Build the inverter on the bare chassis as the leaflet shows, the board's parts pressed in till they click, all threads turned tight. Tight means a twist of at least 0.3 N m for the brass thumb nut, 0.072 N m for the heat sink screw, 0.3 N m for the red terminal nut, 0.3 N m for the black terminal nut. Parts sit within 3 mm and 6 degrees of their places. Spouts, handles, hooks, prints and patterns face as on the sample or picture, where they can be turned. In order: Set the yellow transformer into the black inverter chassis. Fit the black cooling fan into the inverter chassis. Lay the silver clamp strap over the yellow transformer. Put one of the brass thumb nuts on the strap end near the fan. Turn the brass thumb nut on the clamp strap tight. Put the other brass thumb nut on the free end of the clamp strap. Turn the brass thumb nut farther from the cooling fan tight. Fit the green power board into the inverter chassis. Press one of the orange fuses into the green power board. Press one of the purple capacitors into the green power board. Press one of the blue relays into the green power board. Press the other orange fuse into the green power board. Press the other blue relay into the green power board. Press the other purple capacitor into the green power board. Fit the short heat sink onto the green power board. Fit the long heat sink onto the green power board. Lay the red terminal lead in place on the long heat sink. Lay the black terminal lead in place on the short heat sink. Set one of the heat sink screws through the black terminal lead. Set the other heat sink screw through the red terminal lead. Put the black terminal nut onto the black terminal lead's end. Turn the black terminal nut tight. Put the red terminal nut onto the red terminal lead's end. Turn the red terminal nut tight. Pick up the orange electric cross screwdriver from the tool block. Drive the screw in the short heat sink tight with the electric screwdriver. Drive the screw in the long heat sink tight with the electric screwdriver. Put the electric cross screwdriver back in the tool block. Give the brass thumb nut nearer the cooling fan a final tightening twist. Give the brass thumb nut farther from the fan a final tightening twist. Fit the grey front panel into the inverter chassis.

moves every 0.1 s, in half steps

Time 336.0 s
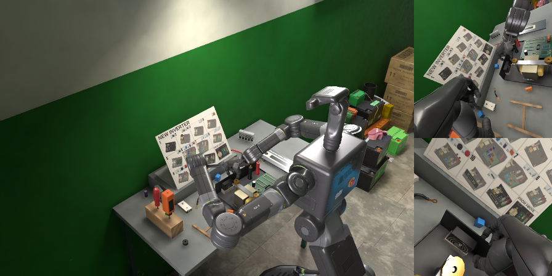C535 R531821627500600500428500570018t515522624i517565624m506543574r490540566l479539560e611765660 L494772560501600500500500400027t516482607i516424607m506457574r490460566l479461560e516738464

Ri500487496
Ri501488496
Ri501489497
Ri501491497
Ri501492498
Ri501493498
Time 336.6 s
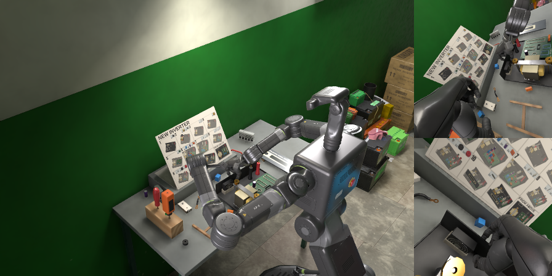C535 R531821627500600500428500569018t515522624i516565624m506543574r490540566l479539560e611765660 L494772560501600500500500400027t516482607i516424607m506457574r490460566l479461560e516738464

Ri501494499
R500496500i500496499
R493496507i500497499
R489490512i500499499e493488500
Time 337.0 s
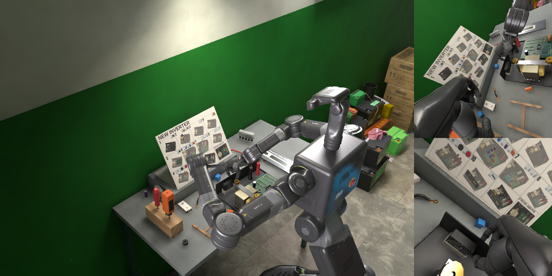C535 R530821627500600500428500569017t515522624i516564624m506543574r490540566l479539560e611765660 L494772560501600500500500400027t516482607i516424607m506457574r490460566l479461560e516737464

R490478511i500504501e492480503
R494468509i499508502
R499462506i499507502
R502468503i499505501
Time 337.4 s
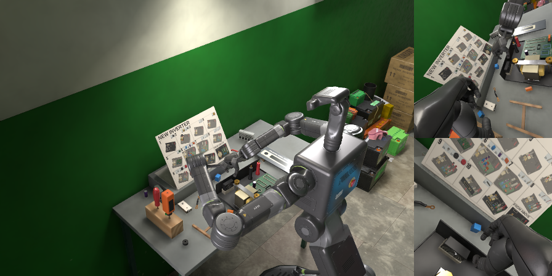C535 R528815629500600500428500569020t515522624i515570625m506544574r490540566l479539560e610761661 L494772560501600500500500400027t516482607i516424607m506457574r490460566l479461560e516738464

R503484501
hold
hold
hold
R504474502500502500500t500497501i500503500
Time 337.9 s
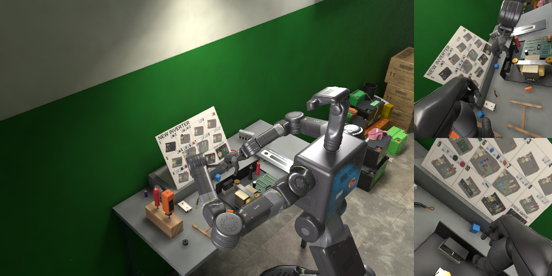C535 R528813629500600500428500569021t515522624i515572626m506544574r490540566l479539560e610760661 L494772560501600500500500400027t516482607i516424607m506457574r490460566l479461560e516738464

R506454510500506500500
R513462532500516504500
R523482554500528507500
R528492565499534510500e530498521
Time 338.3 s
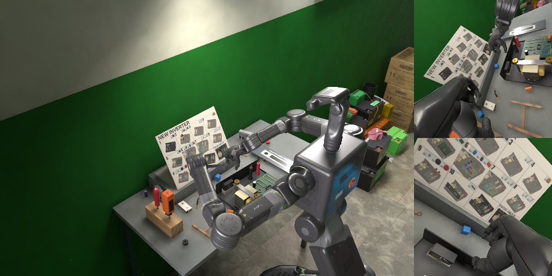C535 R531806635497600500437498577026t515519625i515575626m506544574r490540566l479539560e612758664 L494772560501600500500500400027t516482607i516424607m506457574r490460566l479461560e516738464

R527494564499534510500
R527494564499536510500
R524494560498536508500
R524494560500534507500
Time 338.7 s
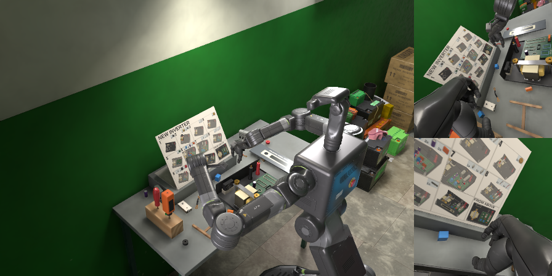C535 R535805647491600501456495590026t515519625i515575626m506544574r490540566l479539560e619759667 L494772560501600500500500400027t516482607i516424607m506457574r490460566l479461560e516738464

R524496560501534509500
R524496560501536509500e521500510
R523494559501536509500e517498508
R523494559501534509500e517500508
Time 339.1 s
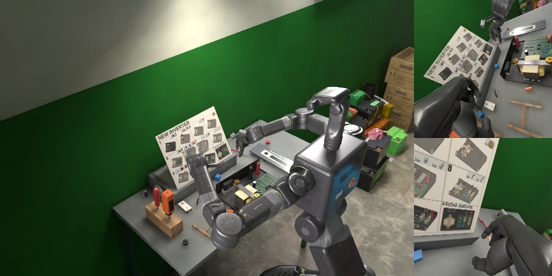C535 R540805662484599504485493599026t515519625i515575626m506544574r490540566l479539560e623759670 L494772560501600500500500400027t516482607i516424607m506457574r490460566l479461560e516738464

R525496558498534508500
R525496558498534508500
R523494559499536510500
R523494559501536509500
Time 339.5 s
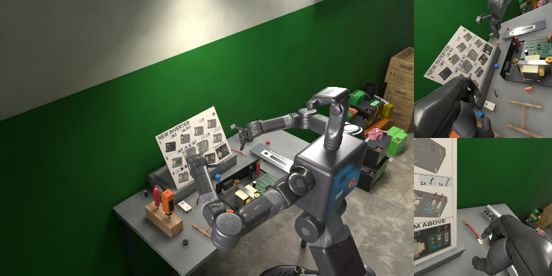C535 R545804675479597508511494599026t515519625i515575626m506544574r490540566l479539560e627760671 L494772560501600500500500400027t516482607i516424607m506457574r490460566l479461560e516738464

R525494558501536509500
R526494559501534509500e510494505
R524494560499534510500
R524494563498536508500
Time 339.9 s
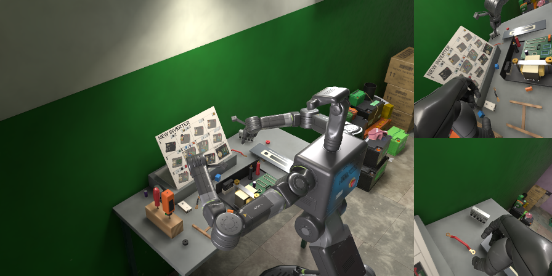C535 R550803688475596514537496593026t515519625i515575626m506544574r490540566l479539560e630760672 L494772560501600500500500400027t516482607i516424607m506457574r490460566l479461560e516738464

R524496560500534507500
R524494556501532509500
R522496550500528507500
R518498543499522506500
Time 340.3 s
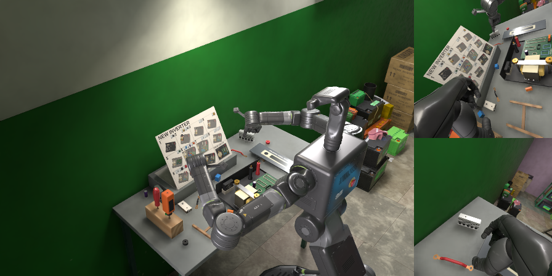C535 R554802700474595520558499581026t515519625i515575626m506544574r490540566l479539560e630761672 L494772560501600500500500400027t516482607i516424607m506457574r490460566l479461560e516738464

R513498532500518504500
R508498516
hold
hold
hold
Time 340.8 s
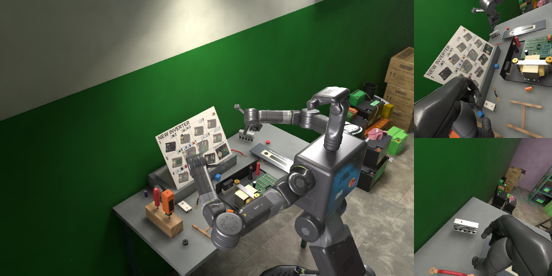C535 R556802705474594522565500576026t515519625i515575626m506544574r490540566l479539560e630761672 L494772560501600500500500400027t516482607i516424607m506457574r490460566l479461560e516738464

hold
hold
R504498500
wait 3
B500502500
B498509500
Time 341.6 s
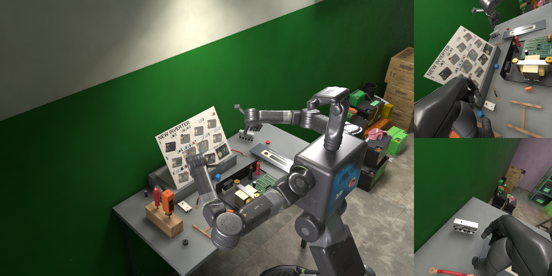C535 R556802704474594522564500576026t515519625i515575626m506544574r490540566l479539560e630761672 L494772560501600500500500400027t516482607i516424607m506457574r490460566l479461560e516738464

B497518500
B495528500
B494537500
B492544499
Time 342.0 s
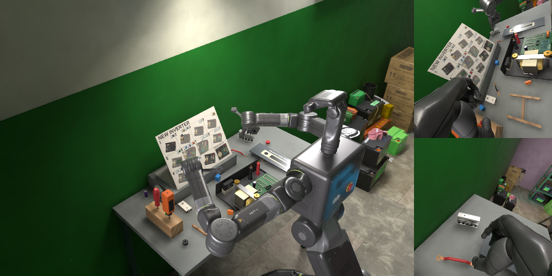C535 R550802696474594522564500577026t515519625i515575626m506544574r490540566l479539560e624761662 L488772551500600500500500400027t516482607i516424607m506457574r490460566l479461560e509738454

B491549499
B490554500
B490557500
B490559500
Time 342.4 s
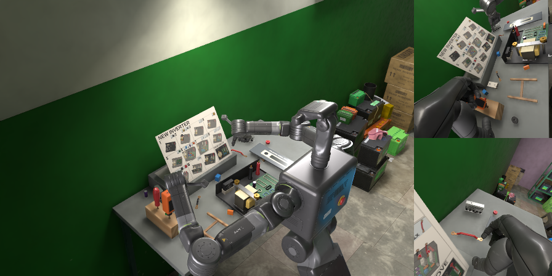C535 R536802676474594522565500576026t515519625i515575626m506544574r490540566l479539560e610761643 L474772531500600500500500400027t516482607i516424607m506457574r490460566l479461560e496738435

B490558499
B490556499
B491553499
B492547500
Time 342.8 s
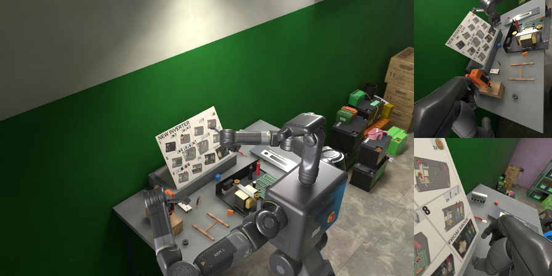C535 R521802655474594522565500576026t515519625i515575626m506544574r490540566l479539560e596761622 L459773510501600500499500400027t516482607i516424607m506457574r490460566l479461560e481738415

B493541500
R505500504 B494533500
B496525500
B498515500
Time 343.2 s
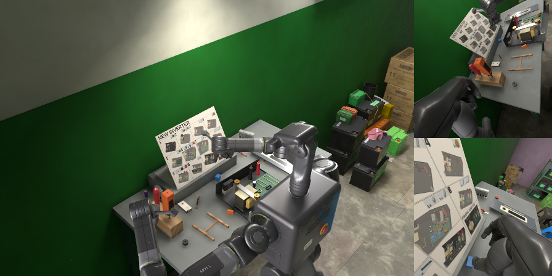C535 R513802643474594522565500576026t515519625i515575626m506544574r490540566l479539560e588761610 L450772498501600500499500400027t516482607i516424607m506457574r490460566l479461560e472737403

B499506500
hold
hold
hold
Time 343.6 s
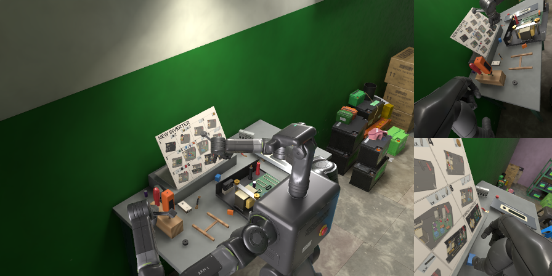C535 R513802642474594522565500576026t515519625i515575626m506544574r490540566l479539560e587761609 L450772498500600500499500400027t516482607i516424607m506457574r490460566l479461560e471737401

hold
hold
hold
hold
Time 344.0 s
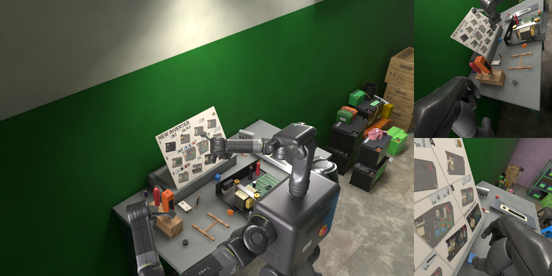C535 R512802641474594522565500576026t515519625i515575626m506544574r490540566l479539560e586761609 L449772497501600500499500400027t516482607i516424607m506457574r490460566l479461560e471738401

hold
R504524502
R505550504
R503570505 L502498499
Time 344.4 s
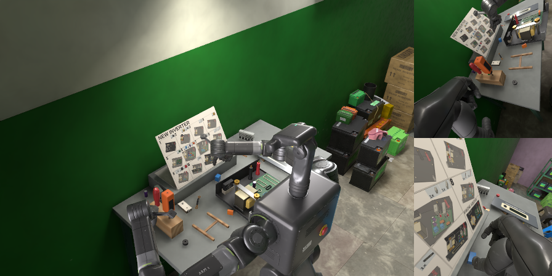C535 R512808642474594522565500576026t515519625i515575626m506544574r490540566l479539560e587763608 L449772497500600500499500400027t516482607i516424607m506457574r490460566l479461560e471738401

R504576507
R506564506
R505544504e501514494
R504520502
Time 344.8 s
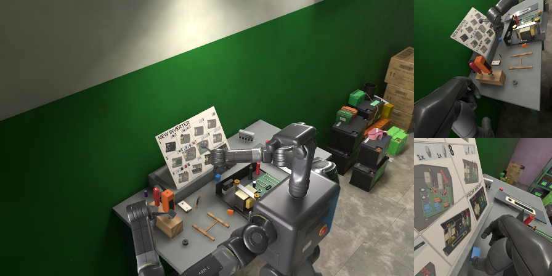C535 R513821643474594522565500576026t515519625i515575626m506544574r490540566l479539560e587769606 L449772497501600500499500400027t516482607i516424607m506457574r490460566l479461560e471738401

hold
hold
R503506501
R503516501
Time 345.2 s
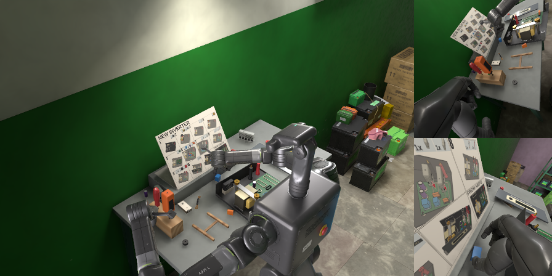C535 R513823643474594522565500576026t515519625i515575626m506544574r490540566l479539560e587770606 L449772497501600500499500400027t516482607i516424607m506457574r490460566l479461560e471738401

R503520501
R503520501
R503520501
R503520501
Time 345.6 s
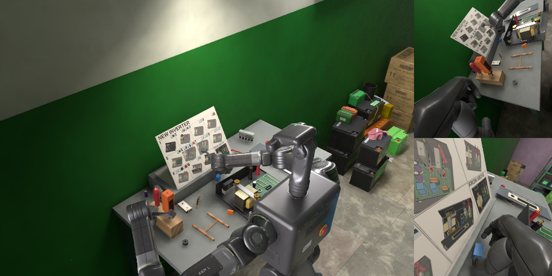C535 R513828643474594522565500576026t515519625i515575626m506544574r490540566l479539560e586772604 L449772497501600500499500400027t516482607i516424607m506457574r490460566l479461560e471738401

R503518501501502502500
R503518501
R503518501
R504518500
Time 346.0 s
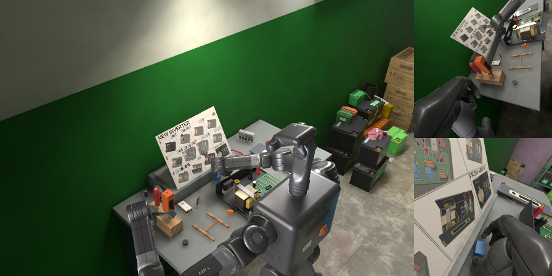C535 R513832643474594523565500576026t515519625i515575626m506544574r490540566l479539560e586774603 L449772497501600500499500400027t516482607i516424607m506457574r490460566l479461560e471738401

R502510499
hold
hold
hold
Rt500505500i500496500
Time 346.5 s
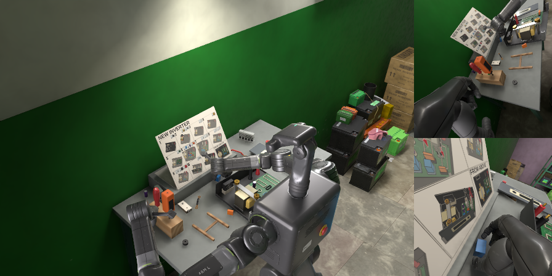C535 R512833643474594523565500576025t515519625i515575626m506544574r490540566l479539560e585774603 L449772497501600500499500400027t516482607i516424607m506457574r490460566l479461560e471738401

Rt500507500i500494500
Ri500494500
Rt500506500i500493500
Rt500505500i500493500
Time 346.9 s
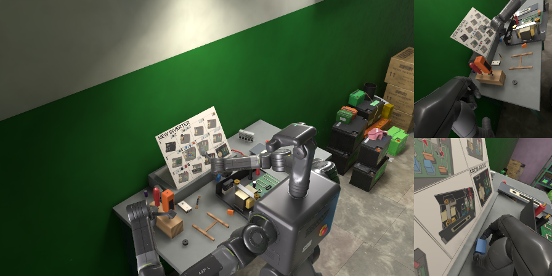C535 R513833643474594523565500576014t515526625i515568626m506543574r490540566l479539560e585774603 L449772497501600500499500400027t516482607i516424607m506457574r490460566l479461560e471738401

Rt500505500i500493500
Rt501505498i501494498
Rt501513496i502487496m500500498r500501498l500501498
Rt502521493i503481493m500500497r500500497l501500497
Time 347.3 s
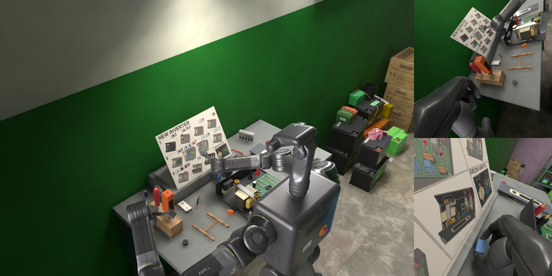C535 R513833643474594523565500576013t515527625i515566626m506544574r490540566l479539559e585774603 L449772497501600500499500400027t516482607i516424607m506457574r490460566l479461560e471738401

Rt502521493i503481493m500500497r500500497l501500497
Rt501521493i503480493m500500497r500500497l501500497
Rm500500497r500500497
Rt501520494m500500497r500500497l500500498
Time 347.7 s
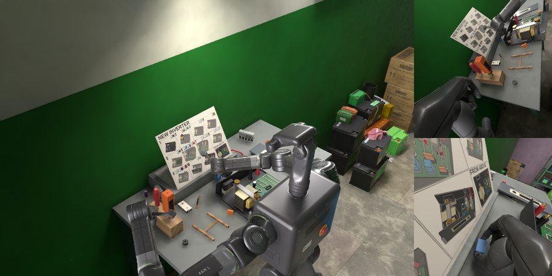C535 R513833643474594523565500576011t515528624i515565625m507544570r490540562l479539555e585774603 L449772497501600500499500400027t516482607i516424607m506457574r490460566l479461560e471738401

Rm500500497r500500497l500500498
hold
R503494501m500500497r500501497l500501498
R503476501
R503450501m500500497l500501498e506476513
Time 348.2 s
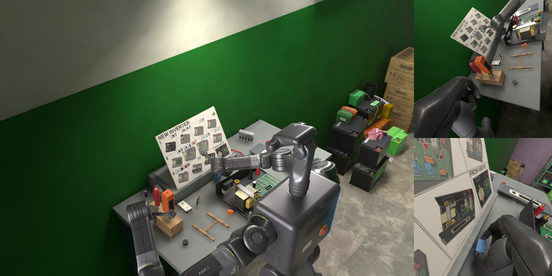C535 R513831643474594523565500576012t515528624i515565625m507544565r491541558l479540552e586774603 L449772497501600500499500400027t516482607i516424607m506457574r490460566l479461560e471738401

R503422501m500501498r499501499l500501499e507462519
R507404500e511458521
R522398498500494500500e531460526
R543406494500488500500r500502499l500501499e554464529
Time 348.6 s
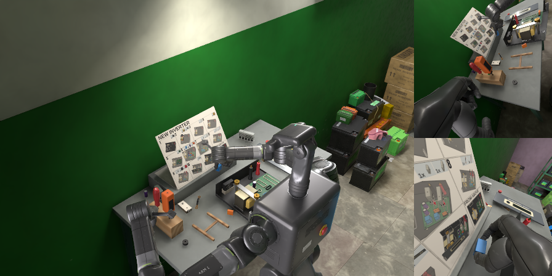C535 R514813643473594522564500577012t515528624i515565625m507545563r490541557l478541551e589766608 L449772497501600500499500400027t516482607i516424607m506457574r490460566l479461560e471738401

R575440487500482500500e590474530
R600476481498476501500
R611500476497472499500
R610510475500470500500
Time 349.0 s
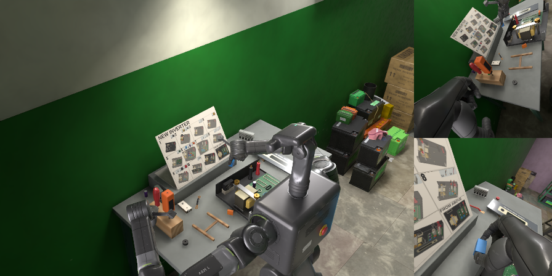C535 R533805639470594517551500586012t515528624i515565625m507545563r490543556l478542551e613762613 L449772497501600500499500400027t516482607i516424607m506457574r490460566l479461560e471738401

R604516466500466500500
R600516460499464498500
R588516460499464498500e623460473
R577516465498462501500
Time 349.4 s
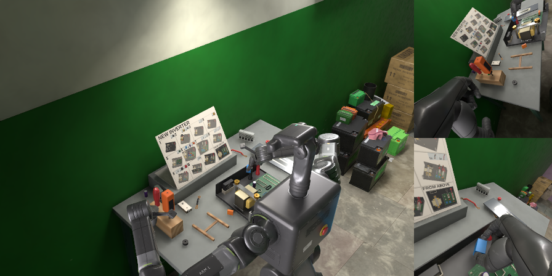C535 R554809631467594510527500596012t515528624i515565625m507545563r490543556l478542551e641756609 L450772497501600500499500400027t516482607i516424607m506457574r490460566l479461560e471738401

R561516473498462501500
R549516480500462500500
R541516486500462500500
R538516485500464500500
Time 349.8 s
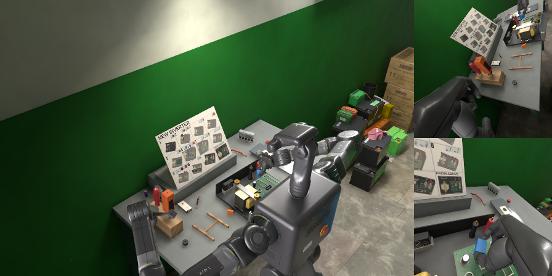C535 R565812626465594500498500600012t515528624i515565625m507545563r490543556l478542551e659748601 L450772497500600500499500400027t516482607i516424607m506457574r490460566l479461560e471738401

R540516484500464500500
R540514481498462501500
R540516474498462501500
R542516469500464500500
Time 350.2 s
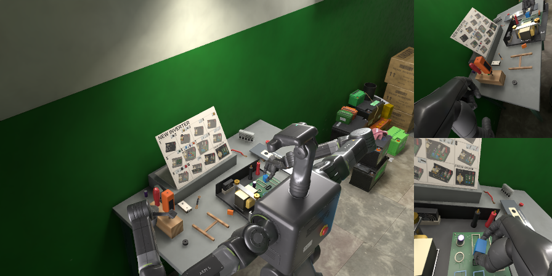C535 R574816621467594490471500596012t515528624i515565625m507545563r490543556l478542551e669740593 L450772497500600500499500400027t516482607i516424607m506457574r490460566l479461560e471738401

R541514464500464500500
R539516465500468500500
R527524476498478501500
R513530487497488499500
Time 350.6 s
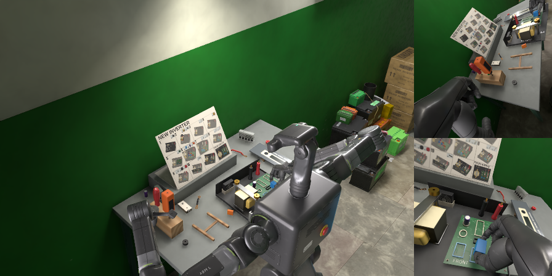C535 R582820613470594483450500587012t515528624i515565625m507545563r490543556l478542551e674733587 L450772497500600500499500400027t516482607i516424607m506457574r490460566l479461560e471738401

R504522495
R500508500500498500500
hold
hold
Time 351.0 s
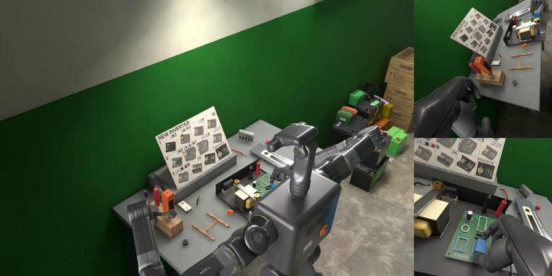C535 R583823612470594482448500585012t515528624i515565625m507545563r490543556l478542551e673734588 L450772497500600500499500400027t516482607i516424607m506457574r490460566l479461560e471738401

hold
hold
R497498502
R495498503
R495500503
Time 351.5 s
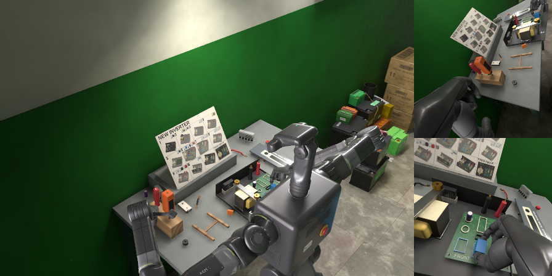C535 R582823613470594482448500585012t515528624i515565625m507545563r490543556l478542551e673734588 L450772497500600500499500400027t516482607i516424607m506457574r490460566l479461560e471738401

hold
hold
hold
R500500500502498499500
R500502500503496501500
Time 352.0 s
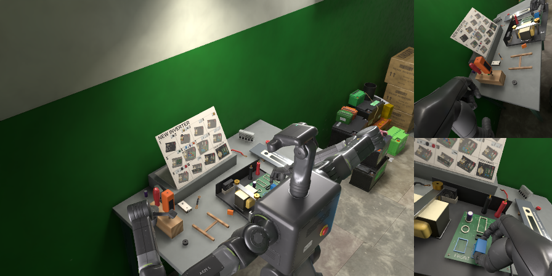C535 R582823613471594482447500585012t515528624i515565625m507545563r490543556l478542551e673734588 L450772497500600500499500400027t516482607i516424607m506457574r490460566l479461560e471738401

R498504501503494501500
R498504501503494501500
R498506501503496501500
R498508501
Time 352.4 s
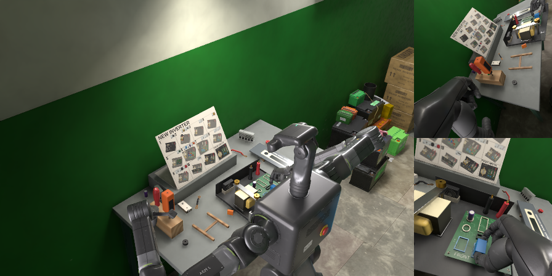C535 R582825613471594483444498583012t515528624i515565625m507545563r490543556l478542551e673735589 L450772497500600500499500400027t516482607i516424607m506457574r490460566l479461560e471738401

R498510501
R500510500
R498498501
hold
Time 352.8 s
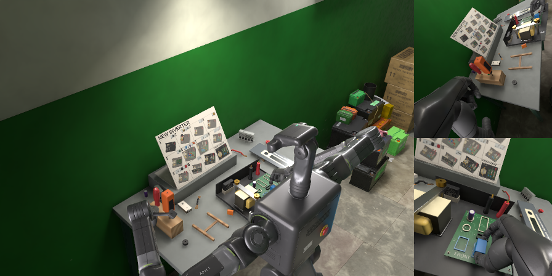C535 R582825613471594483444497583012t515528624i515565625m507545563r490543556l478542551e673735589 L450772497500600500499500400027t516482607i516424607m506457574r490460566l479461560e471738401

R498500501
hold
hold
hold
R499494503504498502500
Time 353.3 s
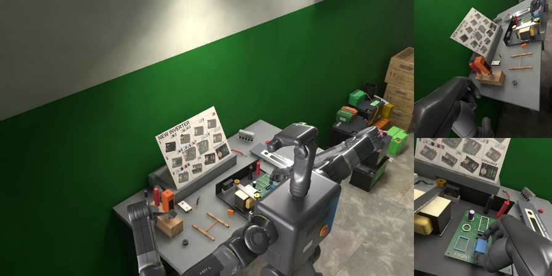C535 R582825613470594483444497583012t515528624i515565625m507545563r490543556l478542551e673735589 L450772497500600500499500400027t516482607i516424607m506457574r490460566l479461560e471738401

R499490503508498502500
R498490501
hold
hold
hold
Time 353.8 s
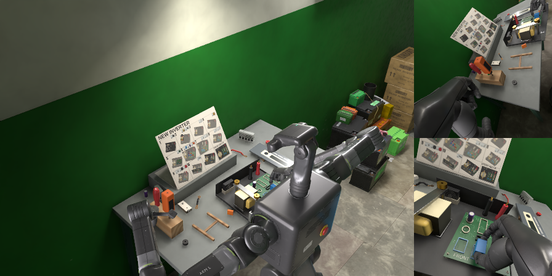C535 R582824613470594486444494582012t515528624i515565625m507545563r490543556l478542551e673735588 L450772497500600500499500400027t516482607i516424607m506457574r490460566l479461560e471738401

R499500503497498499500
R499502503494498499500
R500502500494500499500
R500502500494500499500
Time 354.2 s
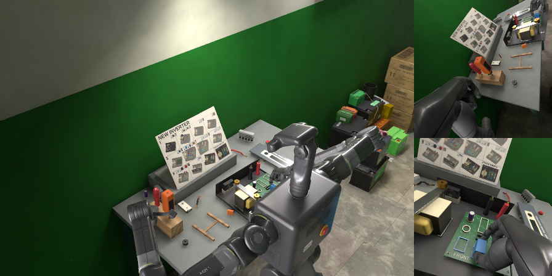C535 R582824613471594483443497582012t515528624i515565625m507545563r490543556l478542551e673735588 L450772497500600500499500400027t516482607i516424607m506457574r490460566l479461560e471738401

R499504503496500498500
R499510503
R498512501t500520494
R498512501
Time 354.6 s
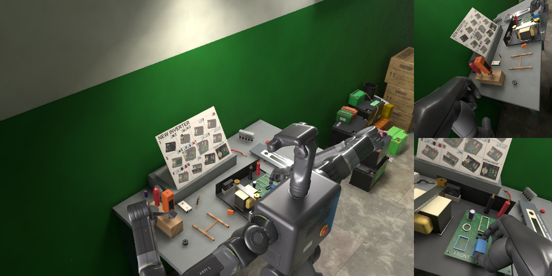C535 R582825613471594482443498582012t515528624i515565625m507545563r490543556l478542551e672735589 L450772497500600500499500400027t516482607i516424607m506457574r490460566l479461560e471738401

R499498503
hold
hold
hold
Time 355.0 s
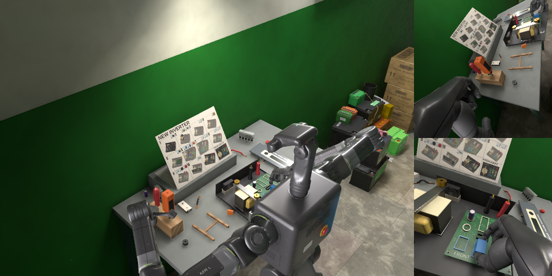C535 R582825613471594482443499582012t515528624i515565625m507545563r490543556l478542551e673735589 L450772497500600500499500400027t516482607i516424607m506457574r490460566l479461560e471738401

hold
hold
R500504500t501526491i504476491l500500501
R501508497502502499500t503539483i507463482r500500501
Rt505544477i509458476
